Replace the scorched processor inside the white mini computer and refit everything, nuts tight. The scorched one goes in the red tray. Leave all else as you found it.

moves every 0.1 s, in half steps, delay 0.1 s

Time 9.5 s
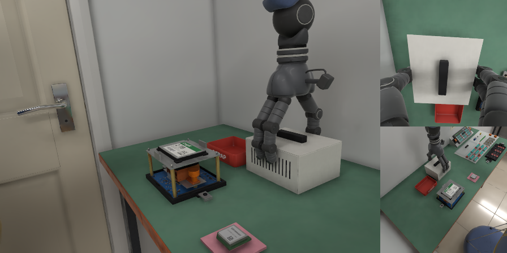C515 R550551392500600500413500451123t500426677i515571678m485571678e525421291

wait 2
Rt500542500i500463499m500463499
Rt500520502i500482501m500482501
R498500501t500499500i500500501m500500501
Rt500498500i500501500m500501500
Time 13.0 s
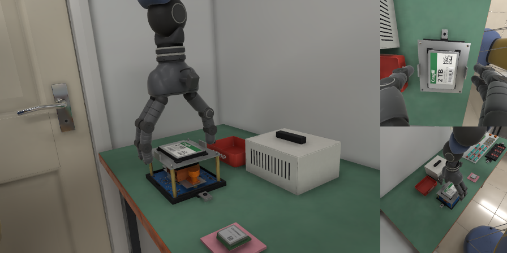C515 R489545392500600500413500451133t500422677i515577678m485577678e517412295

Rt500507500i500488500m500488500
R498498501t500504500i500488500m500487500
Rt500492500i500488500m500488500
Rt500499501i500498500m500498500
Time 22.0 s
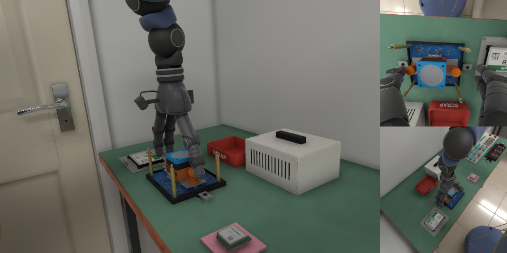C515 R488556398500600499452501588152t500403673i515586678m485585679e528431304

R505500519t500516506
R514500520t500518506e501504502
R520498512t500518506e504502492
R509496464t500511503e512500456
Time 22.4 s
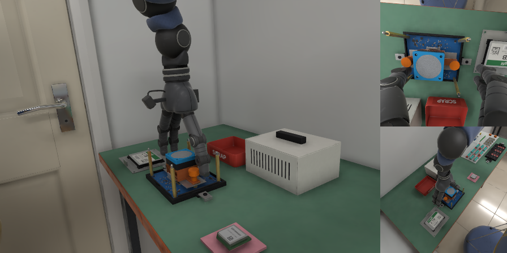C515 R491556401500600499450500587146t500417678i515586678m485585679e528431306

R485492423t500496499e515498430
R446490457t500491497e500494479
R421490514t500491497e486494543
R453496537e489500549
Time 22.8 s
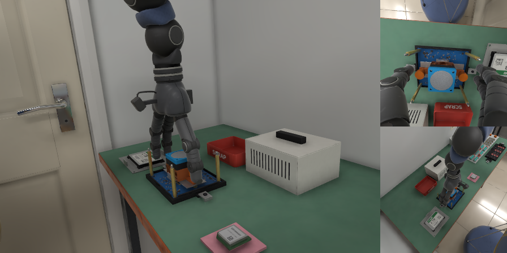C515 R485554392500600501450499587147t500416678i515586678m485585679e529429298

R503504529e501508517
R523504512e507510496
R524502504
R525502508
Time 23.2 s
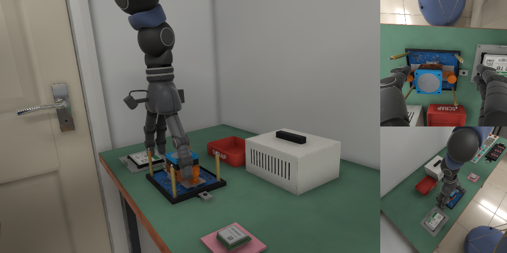C515 R483555396500600499453501588152t500410676i515586678m485585679e527429305

R522502513t500505502
R517502517
R513500518t500512505
R507500518t500515506
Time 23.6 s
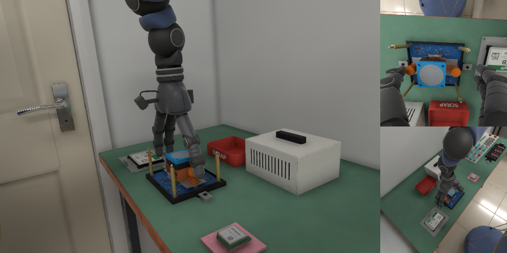C515 R488556398500600499452501588152t500403673i515586678m485585679e528430305

R507500518t500517507
R515498521t500519507
R520500512t500518506
R509498464t500512503e511500454
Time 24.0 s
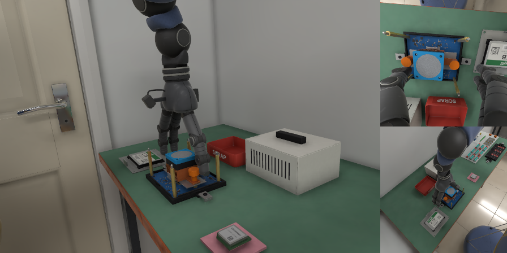C515 R491556401500600499450501587146t500418679i515586678m485585679e528431306

R493494420t500496499e514494423
R489492437t500491497
R493496480t500490497
Rt500495498
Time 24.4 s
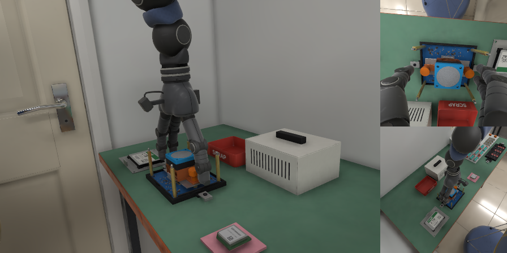C515 R491555389500600501450499587147t500416678i515586678m485585679e530430295

hold
hold
hold
R499496498
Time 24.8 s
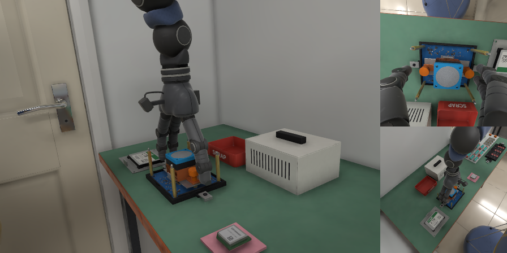C515 R491555390500600500450500587150t500413677i515586678m485585679e530430295

R499498498
hold
hold
hold
R453494519
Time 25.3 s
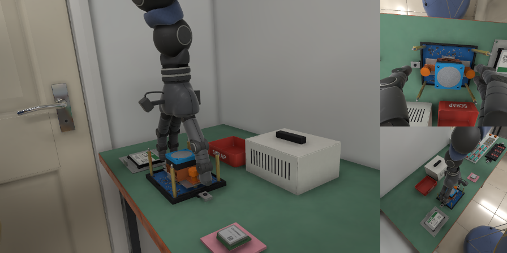C515 R491555390500600500450500587150t500413677i515586678m485585679e530430295

R417490535
R451494535
R505502525e499502514
R523504512
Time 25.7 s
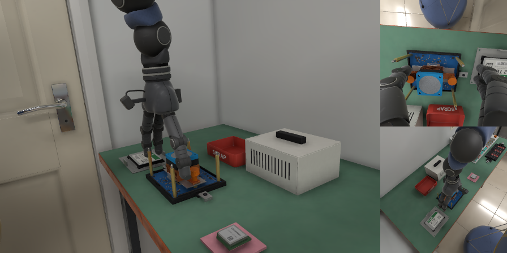C515 R481554396501600500450501587150t500413677i515586678m485585679e527429304

R521500506
R521502509
R519502513t500505502
R516502516t500508503
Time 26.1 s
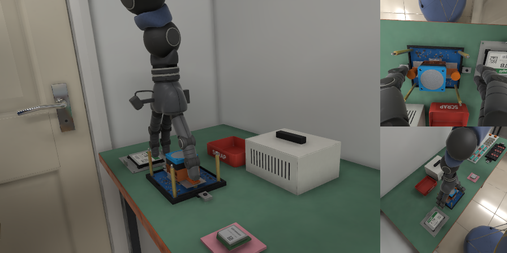C515 R486555396500600499453501588152t500406674i515586678m485585679e528430304

R511500517t500511504
R507498518t500514505
R507498518t500516506
R515500518t500517506
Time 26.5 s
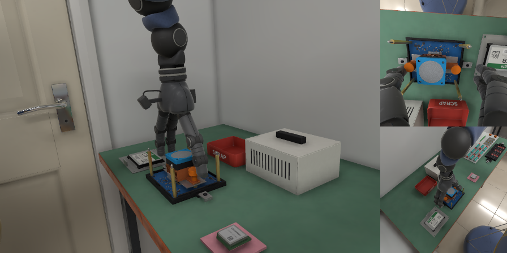C515 R489555399500600499451501587152t500405674i515586678m485585679e528430305

R522498513t500517506
R507496465t500511503e509500458
R485494423t500497499e512492430
R446490454t500492498e499492477
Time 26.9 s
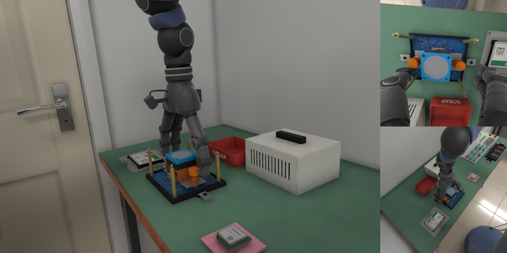C515 R492555395500600500450500587140t500423680i515586678m485585679e529430302

R420488510t500491497e487492540
R454496536e489500546
R506502529e501508517
R525504511e508510494
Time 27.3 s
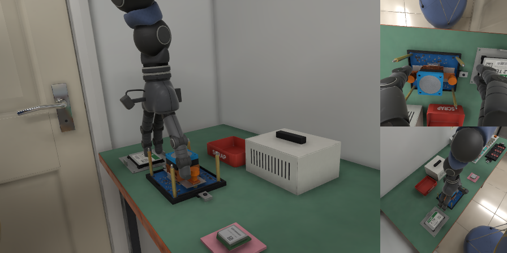C515 R482554396501600500450500587150t500413677i515586678m485585679e527428304

R524500501
R522500505
R516502510500496500500t500504502
R513500513t500506503
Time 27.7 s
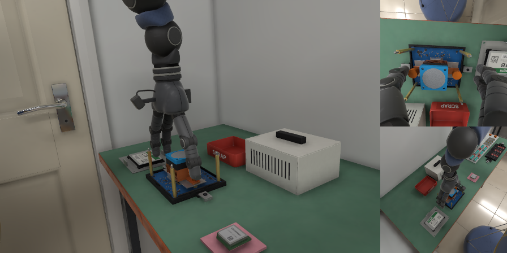C515 R486555396500600500452500588152t500408675i515586678m485585679e528429303

R510500515t500508503
R507500518t500510504
R507498520t500511504
R515498524t500513504
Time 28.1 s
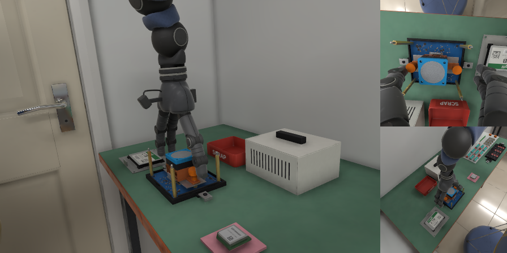C515 R489555398500600499451501587152t500407675i515586678m485585679e528430304

R520500515t500513504
R509498467t500509503e511500460
R485494426t500498500e512492430
R444488455t500494498e499492477
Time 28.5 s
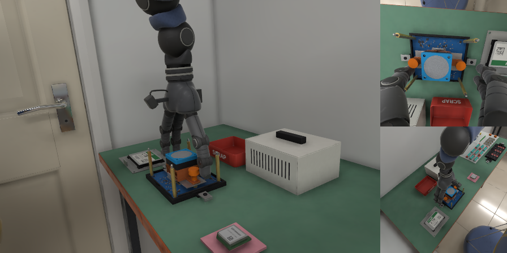C515 R492555395500600500451500587143t500420679i515586678m485585679e529430302

R421490511t500494498e487492540
R456496537
R504502530
R523504509
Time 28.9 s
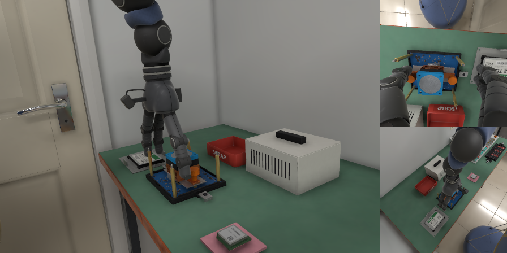C515 R482554396500600500451501587149t500414677i515586678m485585679e527428304

R523502499
R522502505
R519500510
R514500514t500505502
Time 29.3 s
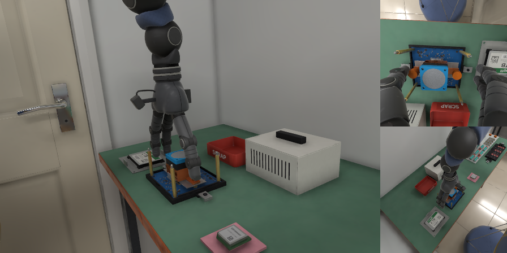C515 R486555396500600499452501588152t500409675i515586678m485585679e528429303

R508500516t500507502
R504498517t500509503
R505498519t500509503
R515500521t500510503
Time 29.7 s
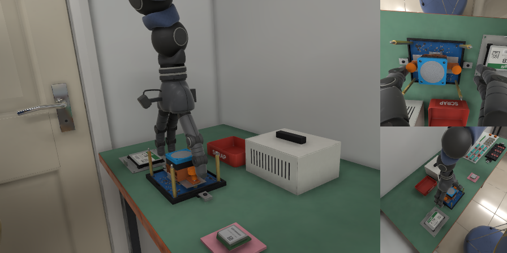C515 R489555398500600499451501587152t500409675i515586678m485585679e528430304

R522500513t500509503
R507496465e509498458
R493494423t500497500e512492427
R490494438t500495499
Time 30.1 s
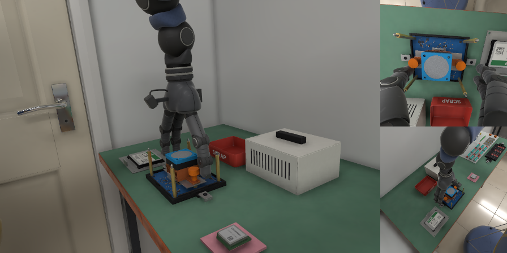C515 R492555395500600500451500587145t500418678i515586678m485585679e529430302

R493496480
Rt500498499
hold
hold
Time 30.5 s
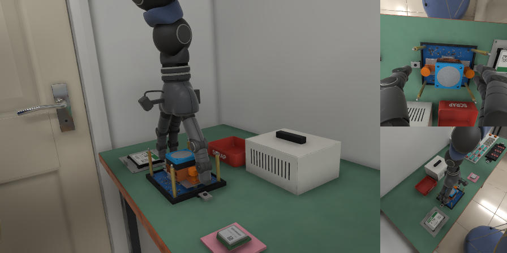C515 R491555390500600500451500587150t500413677i515586678m485585679e530429295

hold
R454494517
R420492536
R453496537
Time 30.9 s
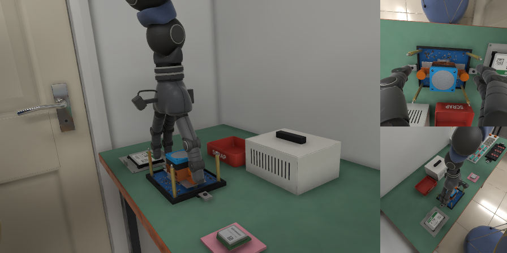C515 R485554392500600500451500587150t500413677i515586678m485585679e529429298

R503502526e499502514
R523502509
R520500499
R517502501
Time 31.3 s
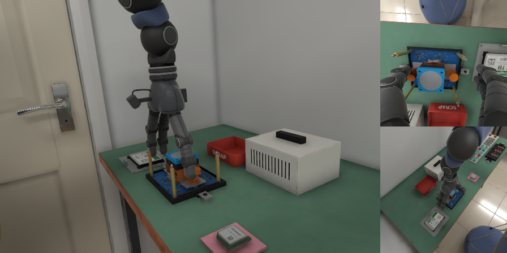C515 R484554396500600499452501588151t500412676i515586678m485585679e527428304

R516502507
R515500511t500503501
R510500515t500504501
R506500516t500505502
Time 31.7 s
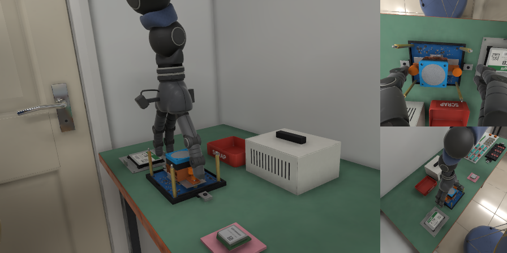C515 R488555397500600499451500587152t500410676i515586678m485585679e528429303

R504498517t500506502
R514498520t500507503
R523500512
R510498465t500503501e509500458
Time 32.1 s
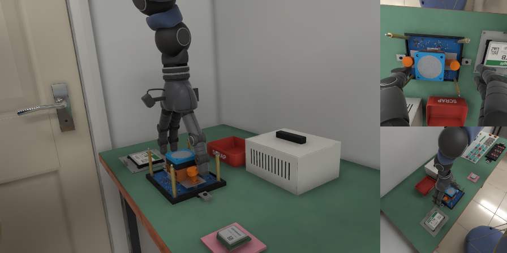C515 R491555401500600499451500587149t500414677i515586678m485585679e528430305

R485494426t500499499e510490431
R443488457t500497499
R418490511
R454498536
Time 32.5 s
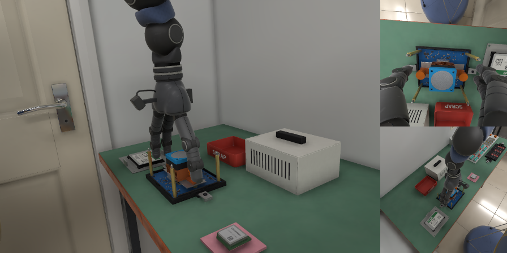C515 R485554392500600501451499587149t500414677i515586678m485585679e529428298

R506502529
R526502509
R522502498
R517502501t500501500
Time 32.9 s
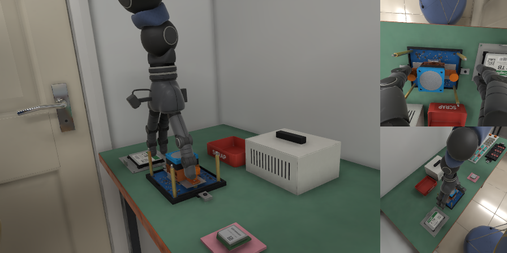C515 R484554396500600499452501588151t500412677i515586678m485585679e528429304

R515502508e502502496
R513500513e502500499
R510498515t500504501e501502502
R506498516
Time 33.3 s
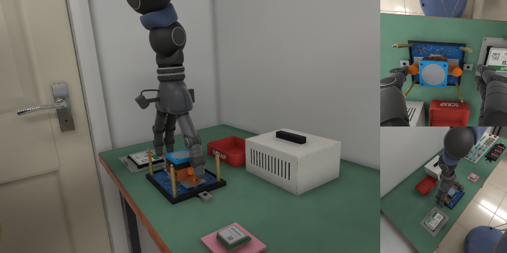C515 R488555397500600499451500587152t500410675i515586678m485585679e528429303

R504500517t500506502
R514500520t500506502
R523500512t500506502
R509496464t500502501
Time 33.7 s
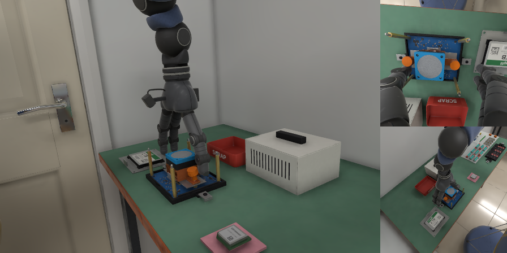C515 R491555401500600499451500587149t500414677i515586678m485585679e528430305

R490494422t500499500e515494427
R487494441t500498500
R493496482
R497500503
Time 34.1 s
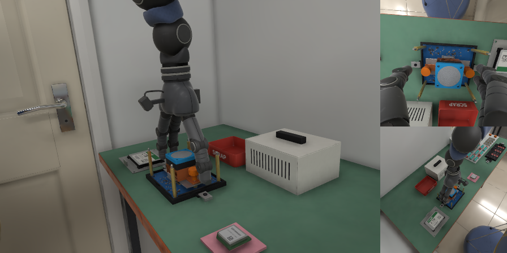C515 R491554389500600501451500587149t500414677i515586678m485585679e530429295

hold
hold
hold
R497474500
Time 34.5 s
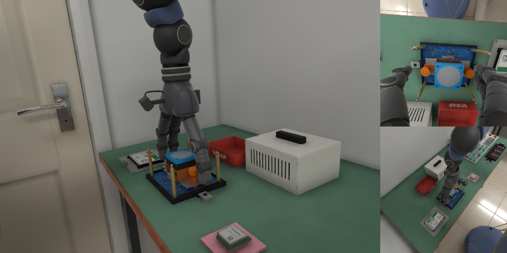C515 R491555390500600500451500587150t500413677i515586678m485585679e530429295

R497452503500498500500
R497442503500484500500
R495440504500464500500e477462482
R495454504500438500500e475462489
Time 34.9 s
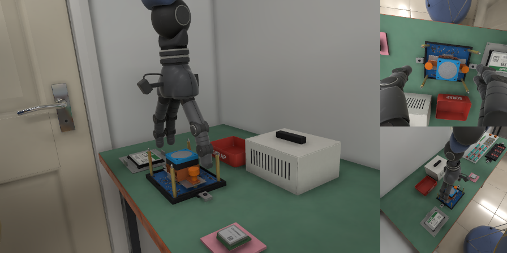C515 R491545390500600500443500582150t500413677i515586678m485585679e527424292

R495470504500416500500e478470495
R497480505500406500500e480476498
R495482507500404500500e482476500
R495480507500406500500e480474498
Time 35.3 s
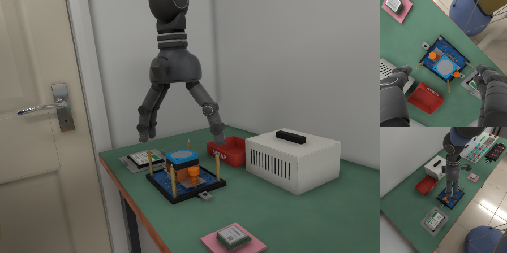C515 R491539391500600500405500531150t500413677i515586678m485585679e522416291

R495480507500406500500e479474500
R494480505500404500500e479476500
R494480505502406499500e479476500
R494482508502406499500e480476501
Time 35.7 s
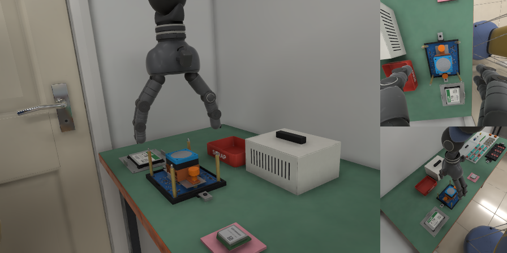C515 R490535392500600500409500459150t500413677i515586678m485585679e516410291

R494486508500406500500e478478505
R494498508500406500500e482484507
R495510507500406500500e488490510
R495516504500408500500e491492511
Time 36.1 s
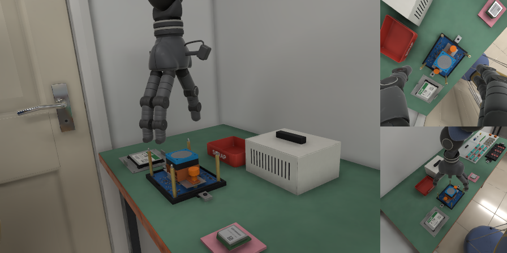C515 R489533393500600500460500408150t500413677i515586678m485585679e511405292

R495516504502406499500e489492509
R497518503502404499500e491492511
R497526500500412500500e496498514
R497548500500444500500e511516522
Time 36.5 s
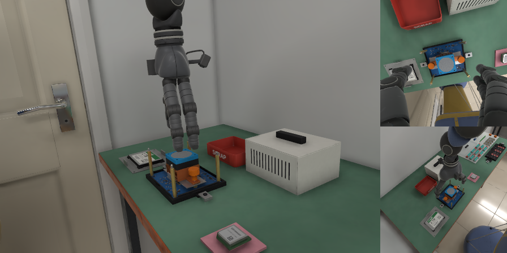C515 R489538394500600500531500405150t500413677i515586678m485585679e508402295

R497568503500472500500e524532529
R498566501e527536529
R497554500e524532522
R496534501502500499500
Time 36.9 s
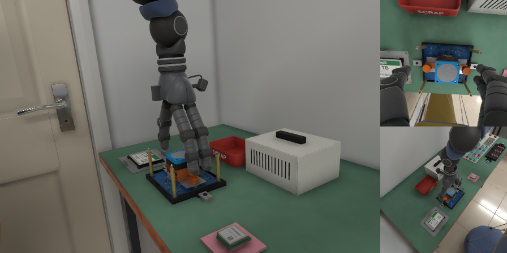C515 R489552394500600499549500413150t500413677i515586678m485585679e512407301

R496514501
hold
hold
hold
hold
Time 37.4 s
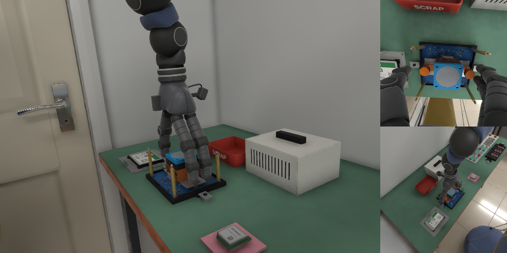C515 R489555394500600500549500413150t500413677i515586678m485585679e513410303

hold
R498498504
hold
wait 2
R540494482
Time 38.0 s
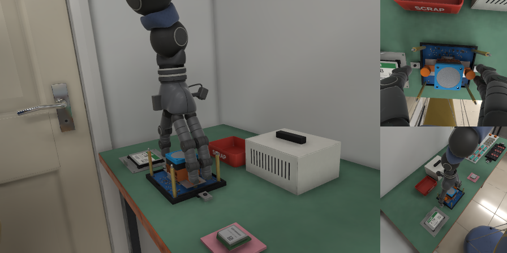C515 R489555394500600500549500413150t500413677i515586678m485585679e513410303

R575492466
R543496464
R491502476
R472502492e495496504
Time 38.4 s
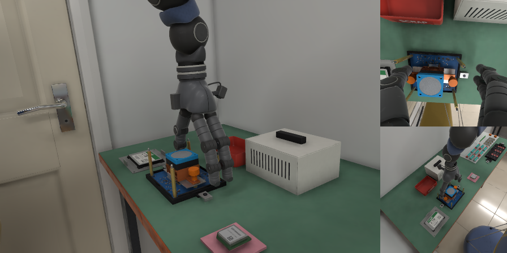C515 R499555388499600500549501413150t500413677i515586678m485585679e516411294

R472502498t500500499
R471502493
R474502488
R477502485t500507503
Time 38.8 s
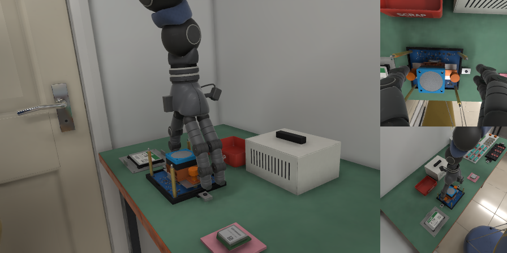C515 R495555388500600501546500411152t500407674i515586678m485585679e515410295

R482502484t500511504
R487502485t500514506
R487502485t500516506
R480500483t500517506
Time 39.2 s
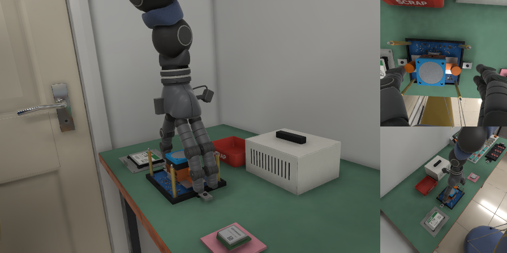C515 R491556385500600501549501413152t500404673i515586678m485585679e515410294

R474500491t500516506
R485498538t500511503e492500540
R509494579t500497499e490506566
R550492547t500492498e503508519
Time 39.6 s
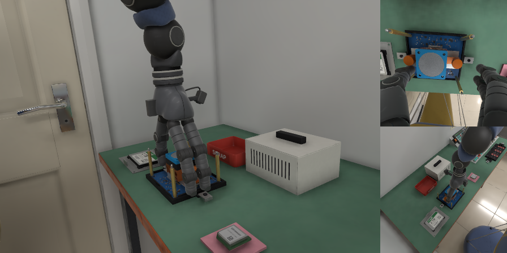C515 R488556386500600501549501413142t500421679i515586678m485585679e514409297

R578492490t500492498e515506462
R542494463
R491498471t500498499
R473502489
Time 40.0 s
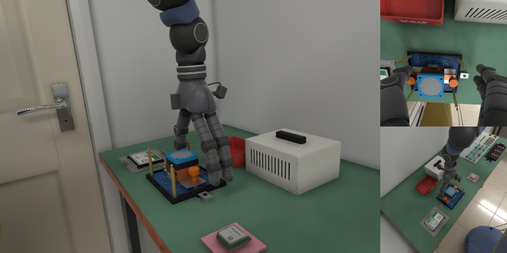C515 R499555388499600500549500413149t500414677i515586678m485585679e515410295

R472502498
R469502494
R473502489t500503501
R476502486t500507502
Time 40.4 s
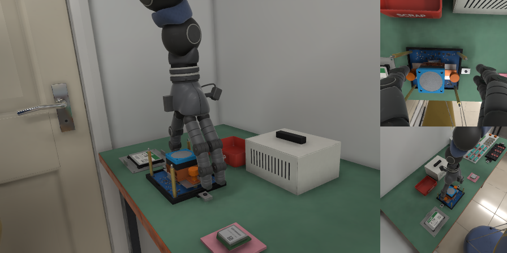C515 R495555388500600501546500411152t500407675i515586678m485585679e515410295

R482502484t500511504
R487502485t500513505
R489502483t500515505
R480502483t500516506
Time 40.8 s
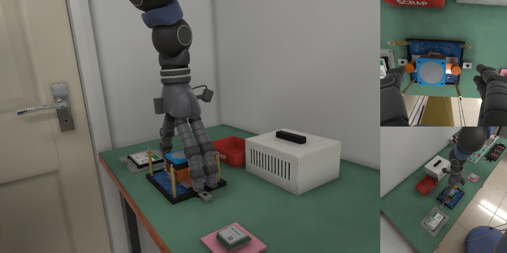C515 R491555385500600501549501413152t500405673i515586678m485585679e515409294

R474500491t500516506
R487496537t500511504e491498542
R509494579t500498499e489504564
R550492547t500493498e501508520
